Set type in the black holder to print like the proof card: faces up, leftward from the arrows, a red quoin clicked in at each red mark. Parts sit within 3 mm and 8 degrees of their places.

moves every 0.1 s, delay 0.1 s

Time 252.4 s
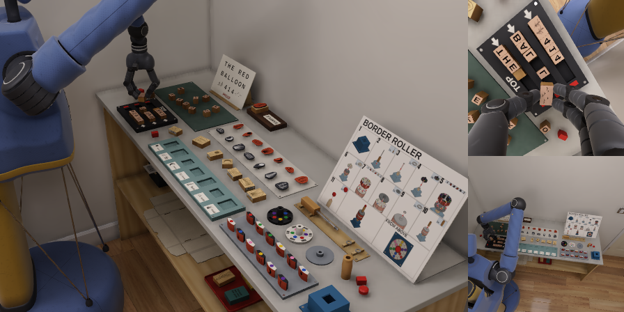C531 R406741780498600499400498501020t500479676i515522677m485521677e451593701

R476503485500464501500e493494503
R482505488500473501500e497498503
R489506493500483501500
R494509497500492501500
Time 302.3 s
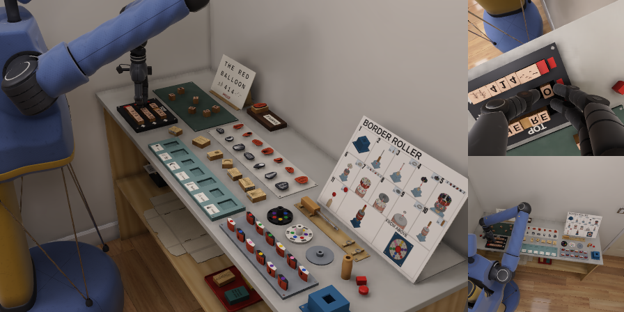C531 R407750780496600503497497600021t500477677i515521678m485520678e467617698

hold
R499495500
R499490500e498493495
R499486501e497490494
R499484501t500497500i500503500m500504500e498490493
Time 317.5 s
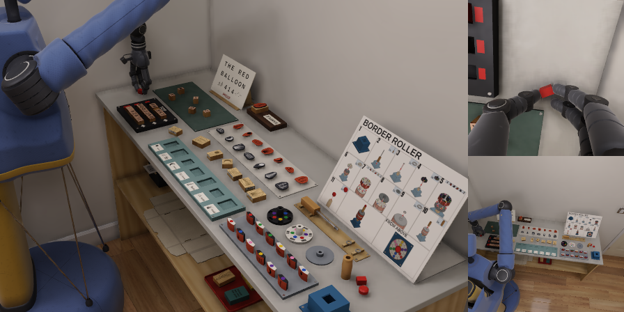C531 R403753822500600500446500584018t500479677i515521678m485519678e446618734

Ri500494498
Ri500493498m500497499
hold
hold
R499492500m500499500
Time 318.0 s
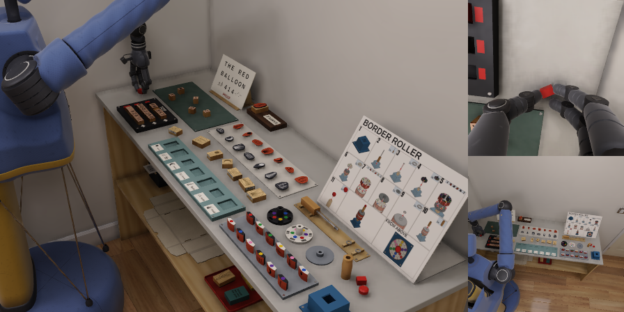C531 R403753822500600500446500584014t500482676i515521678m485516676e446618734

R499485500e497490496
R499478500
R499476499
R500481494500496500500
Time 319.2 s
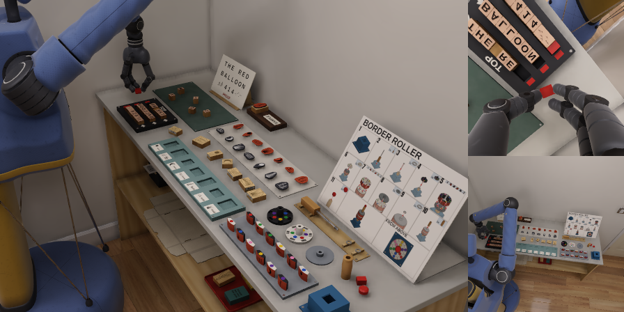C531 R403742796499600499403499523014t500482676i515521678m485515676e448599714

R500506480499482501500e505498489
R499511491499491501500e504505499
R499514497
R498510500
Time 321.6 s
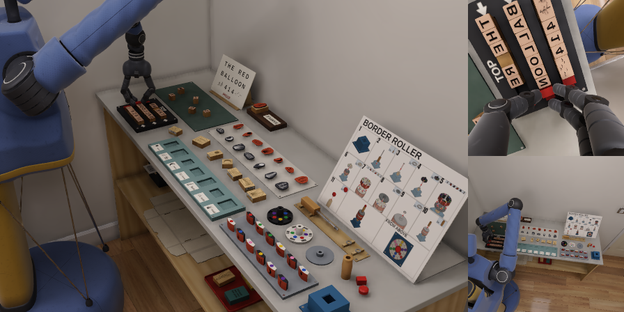C531 R404750786496600499400496494014t500482676i515521678m485515676e453601709

Rt500498500i500501500m500502500
Rt500497500i500503500m500503500
R499500501t500497500m500504500
hold
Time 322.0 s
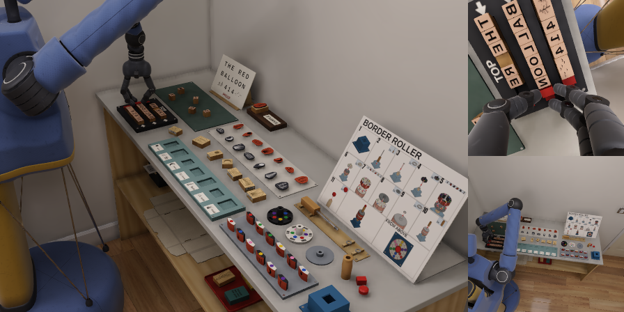C531 R404750786496600499400496494018t500479676i515523678m485517676e453601709

Rt500498500i500500499
Ri500498500
Rt500498500
hold
Rt500498501
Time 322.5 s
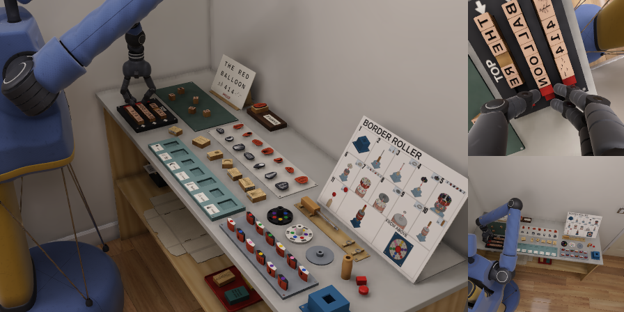C531 R404750786496600499400496494020t500478676i515523678m485519676e453601709

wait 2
R499489500
R498480499
R491482497500500502500t500498500m500501501
R483491495500500505500t500499500i500501500m500502501e506500491
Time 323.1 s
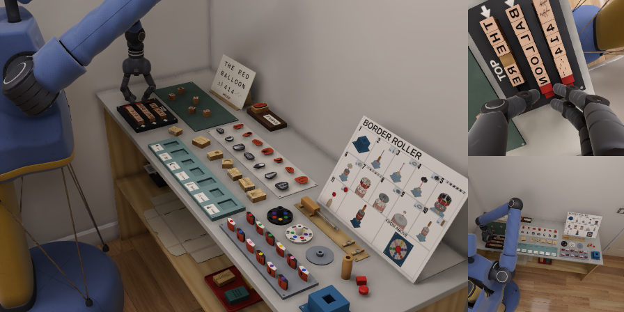C531 R404746786496600499400496494021t500477677i515522678m485519676e452599707

R483498495m500503501
R488503497500500502500
R492507499m500502501
R496509500
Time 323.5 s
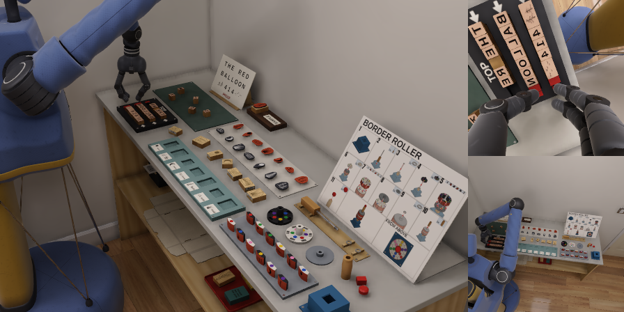C531 R398745784491600500401491494024t500476677i515523678m485522677e454600706

R499509500
R500508500
R499509500t500498501
R498511500t500496502
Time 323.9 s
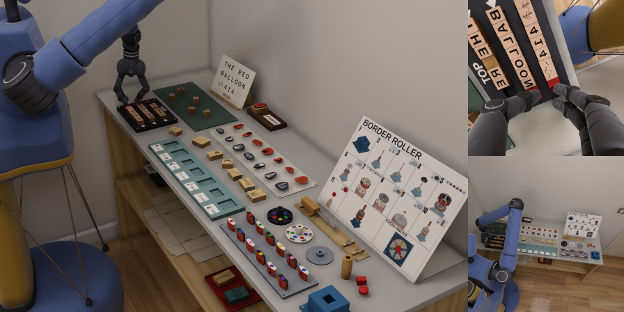C531 R398748784492600500401492494022t500479675i515523678m485523678e454601707

Rt500495502
Rt500495503
Rt500494504
Rt500493504
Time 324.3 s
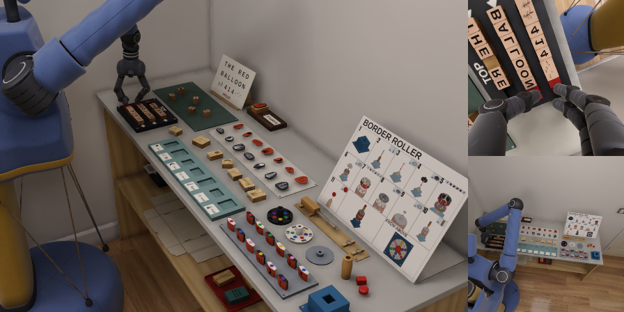C531 R398748784493600500400493494022t500479674i515523678m485523678e453601708

hold
R497504500t500492505
R497499500t500491505
R498492500
R500487500500499502500t500491503i500501500m500502500e501493489
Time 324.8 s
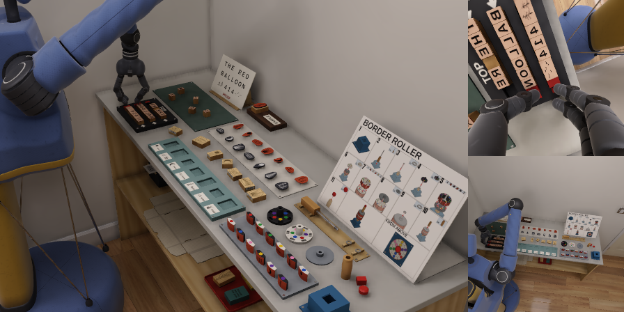C531 R397747784493600499400493493025t500475678i515523678m485523678e453601707

R503486499501496501500t500497500
R507490499501491500500t500503498
R516493498501482499500t500505497i500501500
R525494497502473499500
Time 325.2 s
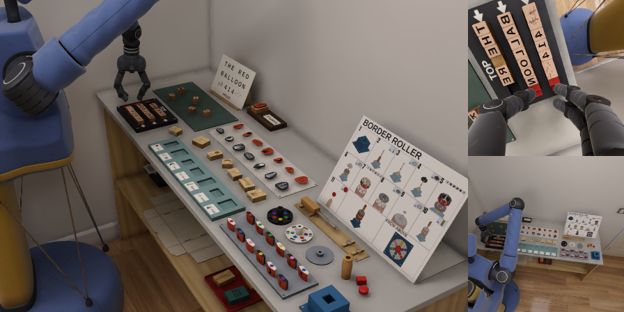C531 R400743783492600500402492484030t500471678i515524678m485525678e453596703

R532496495502465499500e500488483
R535498494503460499500e497487485
R537499494503458498500e496487486
R537500494503458498500e496489487
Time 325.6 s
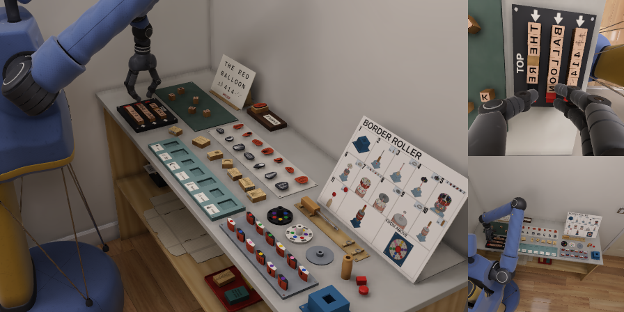C531 R414741781493600500422495437028t500474677i515525678m485525678e452591696

R538501493502458498500e496490490
R538500494502459498500e495490492
R538500494502458498500
R537500494502458497500
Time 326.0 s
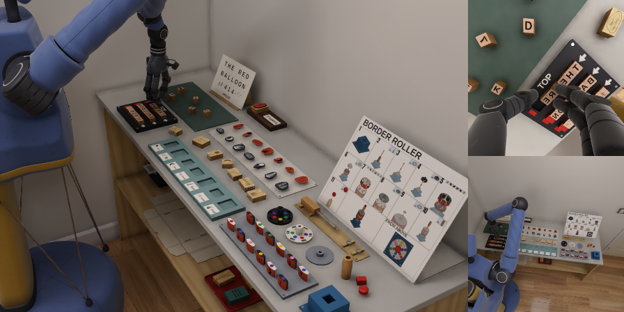C531 R428742778495600500465498406028t500474677i515525678m485525678e450587693

R537501494501458497500e494492497
R539502494501457498500e493492500
R536503494501459498500e504502495
R533504495501463498500e522518486
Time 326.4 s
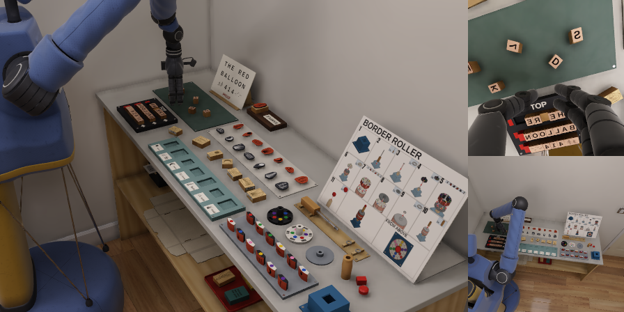C531 R447743775498600500533501405028t500474677i515525678m485525678e448584690

R525506495500471498500e524523487
R518507497500480498500e514515495
R508505500500488499500
R501502501
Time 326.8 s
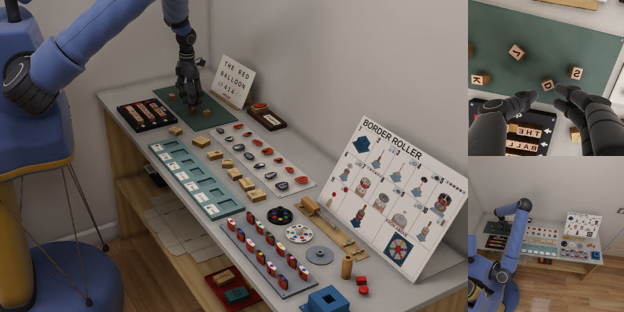C531 R457746773500600501565501424028t500474677i515525678m485525678e455590686

hold
R499500500
hold
hold
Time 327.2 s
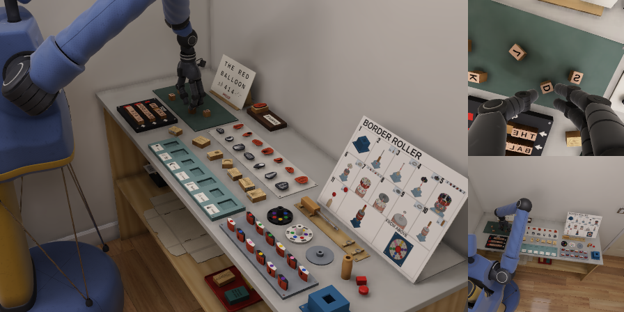C531 R457746773500600500567500426028t500474677i515525678m485525678e455590686

hold
R499500501
R500502501
R500504501
R500505500e508511500
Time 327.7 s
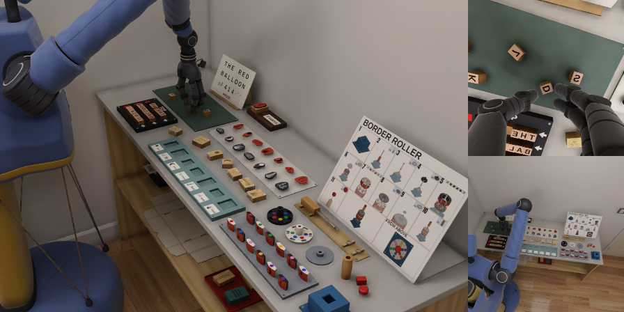C531 R457747773500600500567500425028t500474677i515525678m485525678e455591687

R499505500e512514497
R499505500e513516496
R498505501e510513499
R499504501e506510501
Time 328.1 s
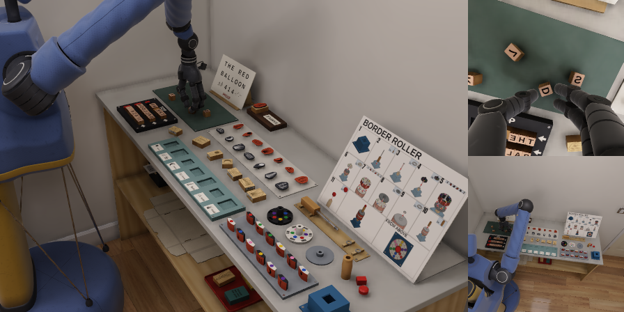C531 R457749773500600500567501425028t500474677i515525678m485525678e459595686

R499502501
hold
hold
Rt500505500i500495500m500495500
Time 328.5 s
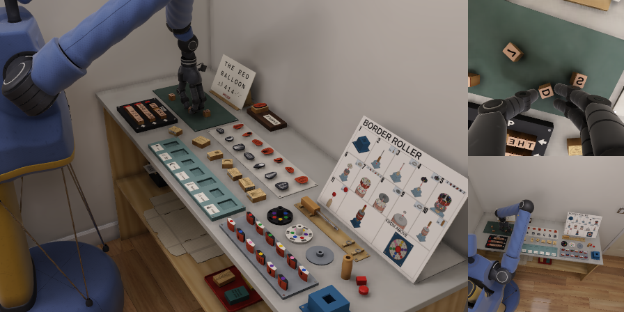C531 R457751773500600500567500425028t500474677i515525678m485525678e460597686

hold
Rt500505500i500495500m500495500
Rt500501500i500499500m500499500
Rt500503499i500497499m500497499
